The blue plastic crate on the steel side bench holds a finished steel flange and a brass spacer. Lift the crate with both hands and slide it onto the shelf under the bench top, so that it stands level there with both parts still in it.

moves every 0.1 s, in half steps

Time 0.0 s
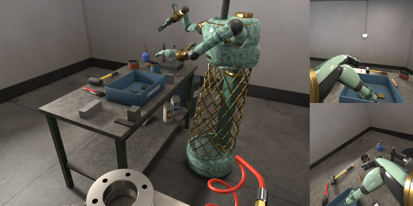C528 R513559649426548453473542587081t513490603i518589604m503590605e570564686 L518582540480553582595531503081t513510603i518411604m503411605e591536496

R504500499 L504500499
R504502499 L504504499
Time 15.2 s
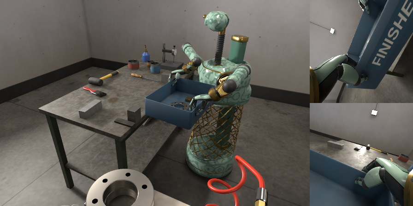C528 R527628547464585461418492557000t513532604i518543606m504544605e556586606 L549628463468593481580516443000t513467604i518456605m503456605e612589500

R503532508i497474484m500489493e501542494 L505530506e489546496
R503534508e501544494 L505534506e491546495
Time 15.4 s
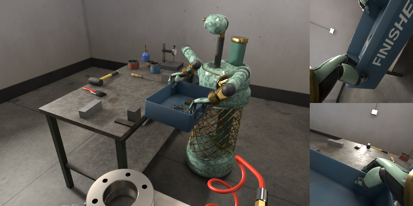C528 R527632547464585461418492557000t513532604i518543606m506544605e557590606 L549633463468593481580516443000t513467604i518456605m503456605e612593500

R502536506m499487492e499544493 L505536506e491548495
R502534506i497475485m497486491e499544493 L504534505e491548495
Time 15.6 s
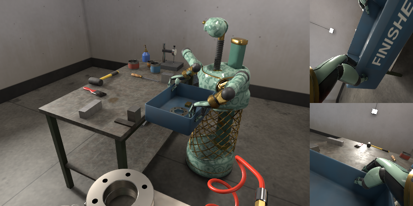C528 R527636547464585461418492557000t514532604i518543606m507543605e556594606 L549636463468593481580516443000t513467604i518456605m503456605e612598500

R502534506e501544494 L504534505e491546495
R502534506m500490494e501544494 L504534505e491546495
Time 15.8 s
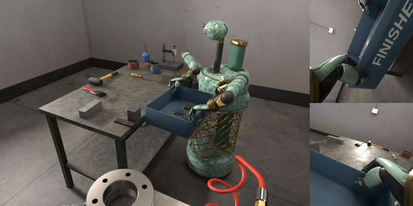C528 R527641547464585461418492557000t513532604i518543606m504543605e556599606 L549642463468593481580516443000t513467604i518456605m503456605e612602500

R502534506e501544494 L504532505e491546495
R502532506m501491495e499544496 L504532505e491546495
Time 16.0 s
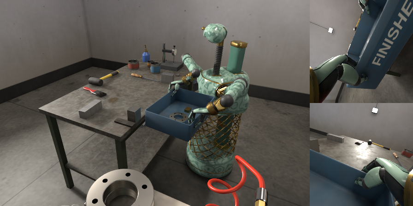C528 R527646547464585461418492557000t513532604i518543606m501543605e557603606 L549646463468593481580516443000t513467604i518456605m503456605e612606500

R502532506m503493497e499544496 L504532505e492546496
R502534506e499544496 L504534505t504467480m502515491e492546496
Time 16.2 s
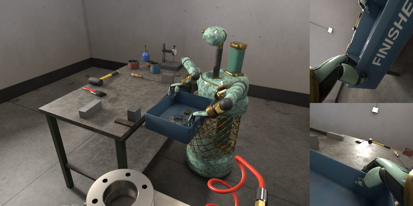C528 R527650547464585461418492557000t513532604i518543606m502544605e556608606 L549650463468593481580516443000t513467604i518456605m503456605e612611500

R503534508i497474485m502491496e501542494 L504534505e492546496
R503532508t508536477m501489494e501542494 L504532505e492546496
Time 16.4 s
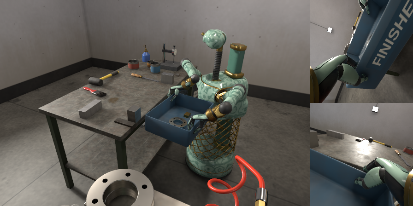C528 R527655547464585461418492557000t513532604i518543606m503544606e556612606 L549655463468593481580516443000t513467604i518456605m503456605e612615500

R502528506e502542496 L505528503e492546496
R502520506e502540496 L505520503e490544497
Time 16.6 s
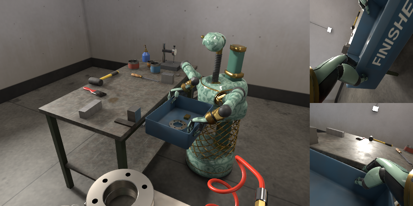C528 R527659547464585461418492557000t513532604i518543606m503544606e557616606 L549659463468593481580516443000t513467604i518456605m503456605e612620500

R502510506e501528494 L504512505e489530496
hold
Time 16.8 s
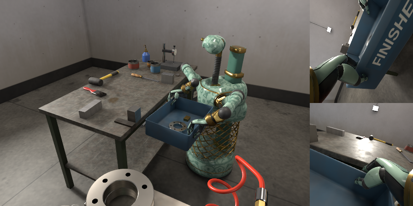C528 R527660547464585461418492557000t513532604i518543606m503544606e557619607 L549661463468593481580516443000t513467604i518456605m503456605e612623500

hold
hold
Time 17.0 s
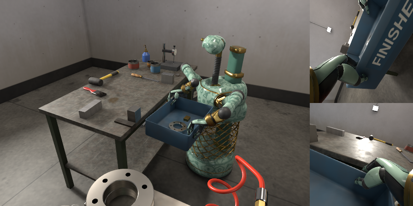C528 R527660547464585461418492557000t513532604i518543606m503544606e557619607 L549661463468593481580516443000t513467604i518456605m503456605e612623500

hold
R502498506
